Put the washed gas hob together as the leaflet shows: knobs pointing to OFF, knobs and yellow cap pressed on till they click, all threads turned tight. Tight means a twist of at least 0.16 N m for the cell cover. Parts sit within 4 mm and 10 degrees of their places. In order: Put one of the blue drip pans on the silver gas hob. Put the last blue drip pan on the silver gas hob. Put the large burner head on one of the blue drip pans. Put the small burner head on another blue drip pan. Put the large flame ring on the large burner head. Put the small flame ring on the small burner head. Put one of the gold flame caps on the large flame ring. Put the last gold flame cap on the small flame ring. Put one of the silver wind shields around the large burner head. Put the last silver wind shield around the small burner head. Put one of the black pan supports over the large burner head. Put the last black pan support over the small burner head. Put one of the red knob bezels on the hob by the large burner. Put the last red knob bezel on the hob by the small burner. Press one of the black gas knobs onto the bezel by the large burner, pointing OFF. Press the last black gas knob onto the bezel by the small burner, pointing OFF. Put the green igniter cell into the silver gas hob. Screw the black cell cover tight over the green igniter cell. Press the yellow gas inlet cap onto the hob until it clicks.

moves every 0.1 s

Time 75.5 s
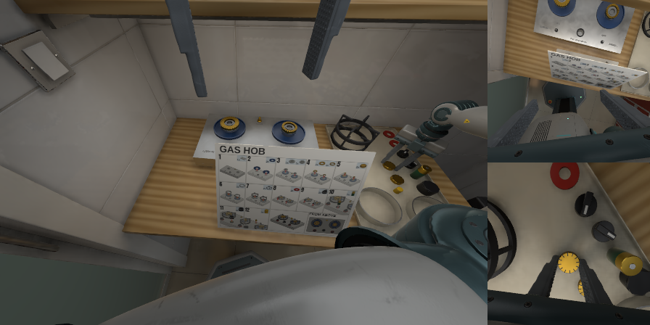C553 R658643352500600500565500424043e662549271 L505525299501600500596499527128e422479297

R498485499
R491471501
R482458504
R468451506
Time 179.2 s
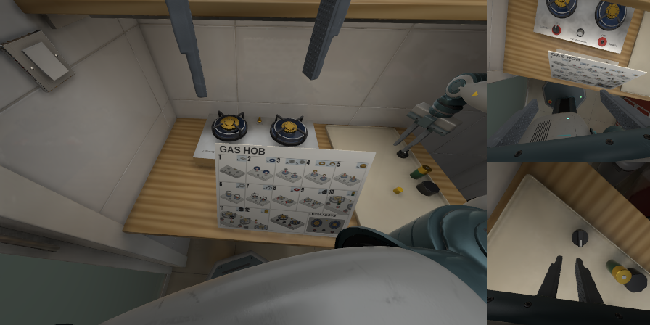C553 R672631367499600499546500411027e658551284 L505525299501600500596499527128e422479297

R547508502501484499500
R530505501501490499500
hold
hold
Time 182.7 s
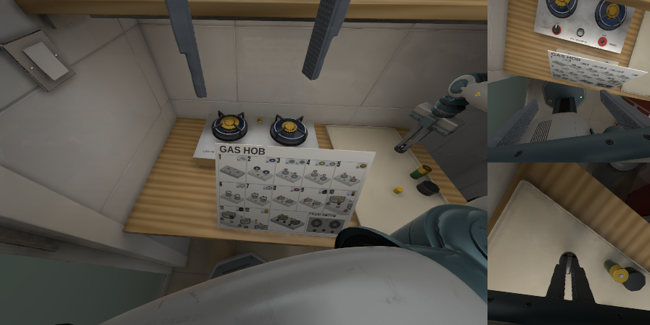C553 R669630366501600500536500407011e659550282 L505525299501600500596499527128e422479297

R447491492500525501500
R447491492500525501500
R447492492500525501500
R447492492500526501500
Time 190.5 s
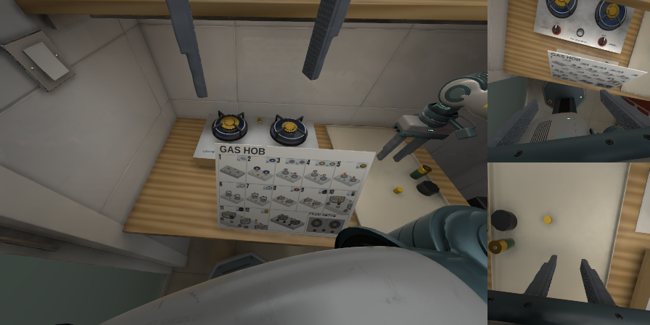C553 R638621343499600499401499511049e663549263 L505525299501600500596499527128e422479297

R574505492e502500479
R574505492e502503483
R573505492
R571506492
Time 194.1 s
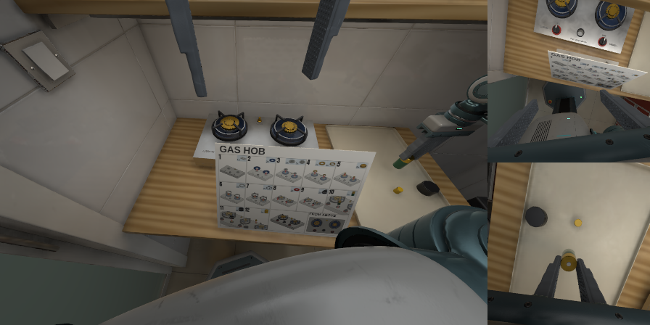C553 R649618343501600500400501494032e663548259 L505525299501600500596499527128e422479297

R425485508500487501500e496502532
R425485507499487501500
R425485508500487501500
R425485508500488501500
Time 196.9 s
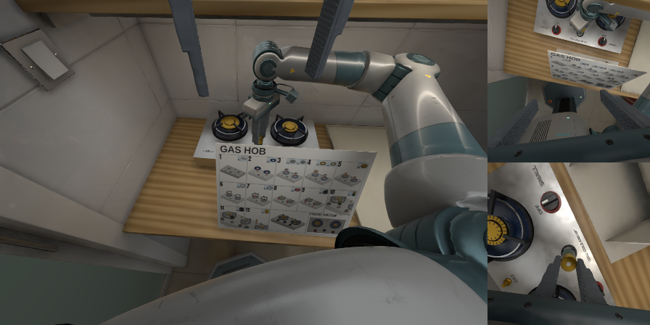C553 R515610359500600500434500425032e599550349 L506525298501600500596499527128e423478296

hold
R499501499
R499504498
R500507498
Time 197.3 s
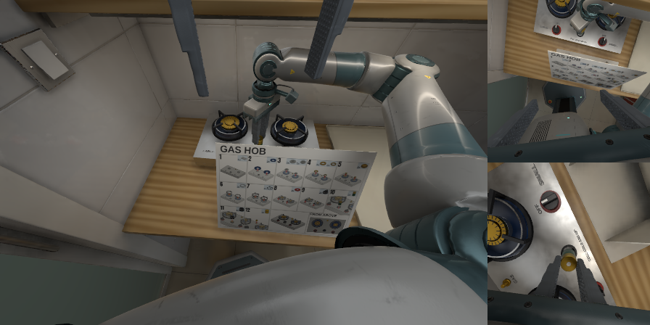C553 R515611359500600500434500425032e599550349 L506525298501600500596499527128e423478296

R500509498
R500512499
R499516499
R499519499
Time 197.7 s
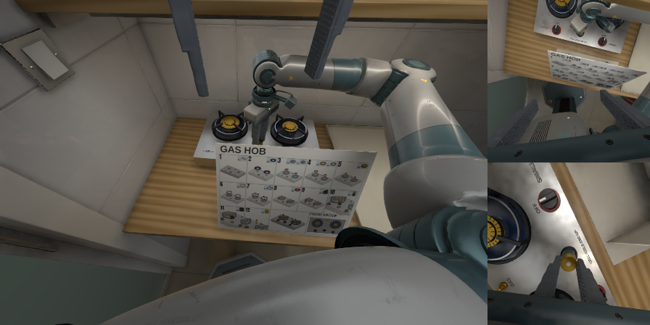C553 R515616359500600500434499425032e599553349 L506525298501600500596499527128e423478296

R499520499
R499519499
R499519499
R499515499
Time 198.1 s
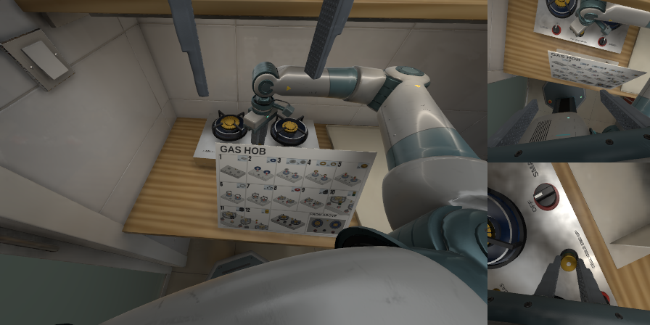C553 R515623359500600500434500425032e599556349 L506525298501600500596499527128e423478296

R500511499
R500506499
hold
hold
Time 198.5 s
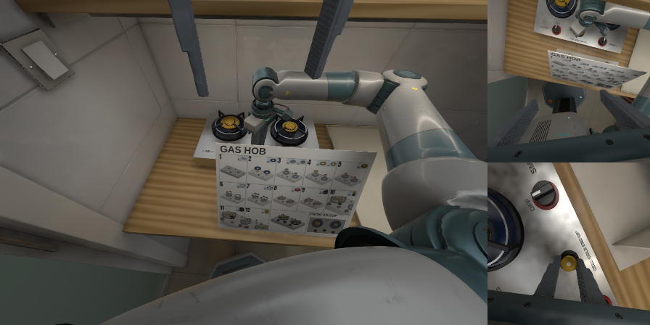C553 R515625359500600500434499425032e599558349 L506525298501600500596499527128e423478296

hold
R499499498500500499513
hold
hold
hold
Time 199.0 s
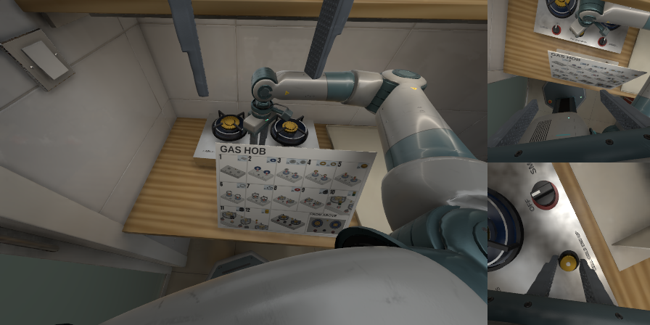C553 R515625359500600499434500425045e599558349 L506525298501600500596499527128e423478296

R500498499
R500494499
R501486499
R507473499500499500500e507484498
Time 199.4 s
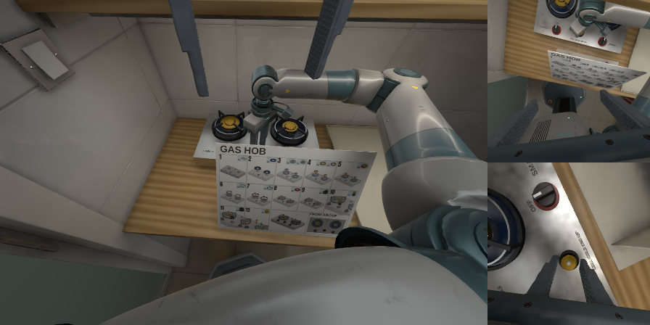C553 R515623359500600500434500425045e599558349 L506525298501600500596499527128e423478296

R517461498500497500500e516477494
R534460498500494500500
R550465496500491500525
R563477495500489500500
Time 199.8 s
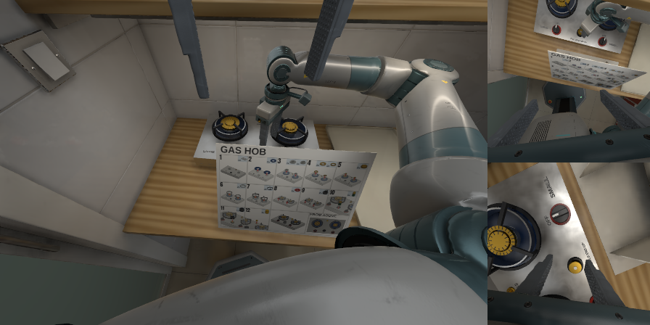C553 R527612359500600500440500420070e608551345 L506525298501600500596499527128e424478296

R569486494500488500500
R571493493500487500500
R572497492500487499500
R572500490500487499500
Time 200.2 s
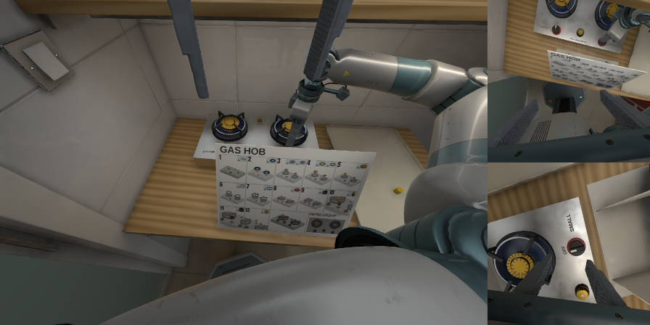C553 R549610357500600500452500412070e627550332 L506525299501600500596499527128e423478296

R572502489500487499500
R571505488500487499500
R571508488500487499500
R571510487500487499500
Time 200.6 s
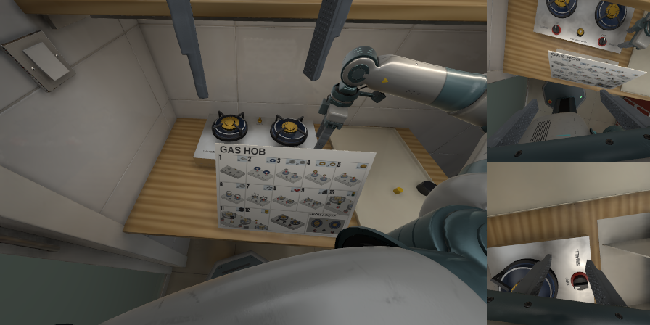C553 R573612354500600500465500406070e644551313 L506525299501600500596499527128e423479296

R570512486499487500500
R570512485500488500500
R570513484500488499500
R570512484500488499500
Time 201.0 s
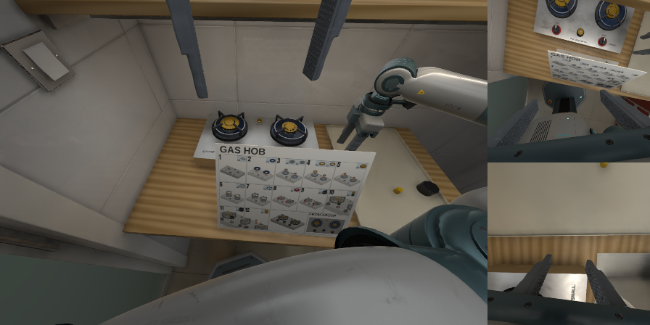C553 R595616350500600500479500402070e655550293 L506525299501600500596499527128e422479297

R569513483500487499500e521495442
R569513482500487500500e517496444
R569513481500487499500e514496446
R569512481500487499500e511497449
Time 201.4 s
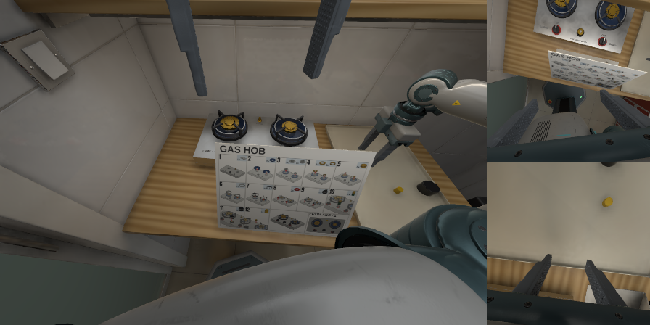C553 R618621344500600499493499400070e661548274 L505525299501600500596499527128e422479296

R569513480500487499500
R568513479500487500500
R568513478500487500500
R568513477501488499500
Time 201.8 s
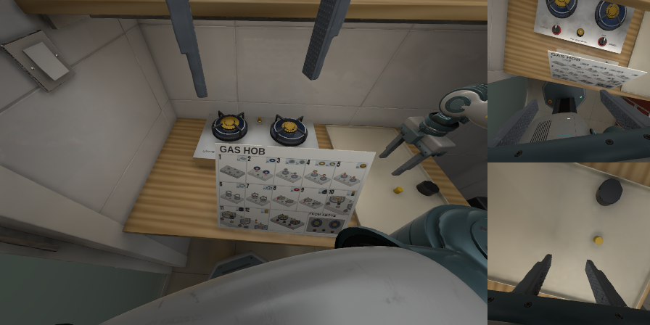C553 R640626338499600499508499400070e663547259 L505525299501600500596499527128e422479297

R568513476501488499500e501497467
R568512475501488499500e500498470
R567512474500487499500e500502475
R564512474500487499500
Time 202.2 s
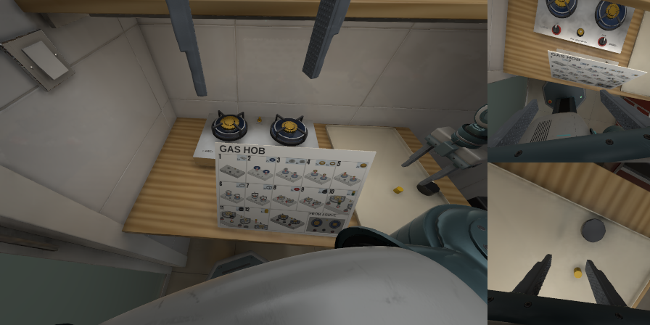C553 R662630331499600500522500402070e663546248 L505525299501600500596499527128e422479297

R560511475500488499500
R548510478500491499500
R535506484500493499500
R520503490
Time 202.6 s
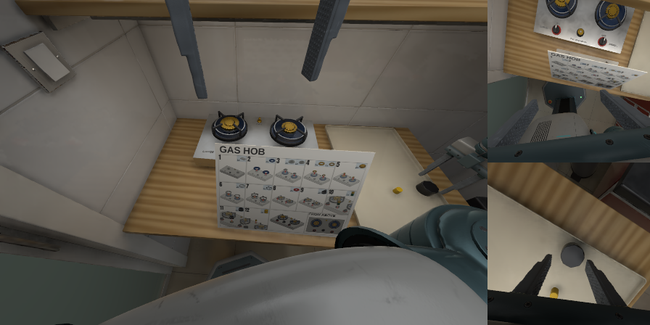C553 R677634324499600499532500405070e663546243 L505526299501600500596499527128e422479297

hold
hold
hold
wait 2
Re500508499
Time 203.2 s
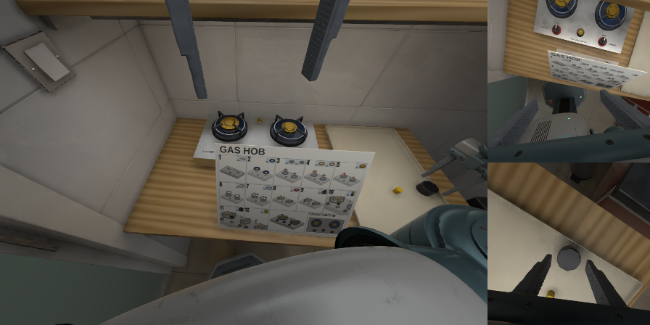C553 R679634324500600499533499406070e663546243 L505525299501600500596499527128e422479297

Re501516498
Re499521497
Re500521497 Le501500501
Re499521498
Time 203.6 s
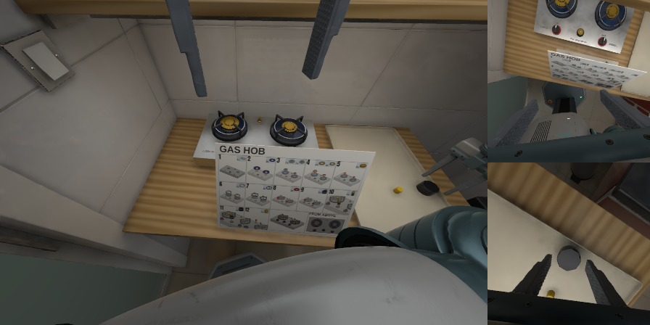C553 R679633324500600500533500406070e663551241 L505525299501600500596499527128e422479297

Le503501502
hold
hold
hold
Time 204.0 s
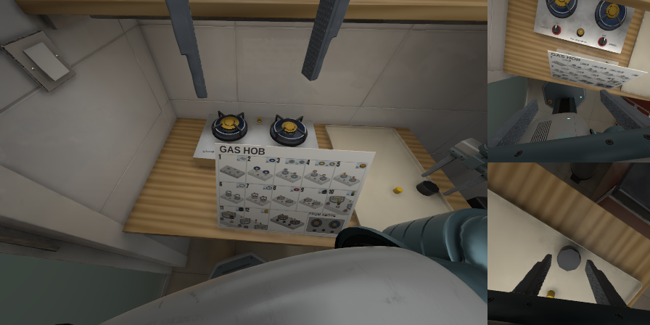C553 R679634324500600499533499406070e663556241 L505525299501600500596499527128e422479297

hold
hold
R499506498
R499513498
R499519498
